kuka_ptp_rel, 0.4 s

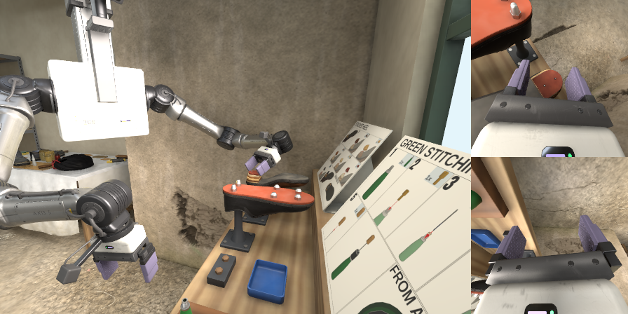R joints 47 18 -53 77 51 -90 95, 576 -95 102, 2 14 -99, -79 -61 -10, 94. L joints 27 52 -16 77 112 -102 90, 478 407 220, -14 -83 -54, -99 17 0, 64. Torso joints 395. Base. Camera 1036 -186 456, -73 64 -23, 66 75 0

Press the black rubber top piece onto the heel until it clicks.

R: PTP_REL {A1 -0.02, A2 0.03, A3 0.00, A4 0.05, A5 0.01, A6 -0.01, A7 0.01}
L: PTP_REL {A1 0.01, A2 1.66, A3 1.84, A4 2.28, A5 1.01, A6 2.80, A7 5.79}
L: GRIP(66.8)
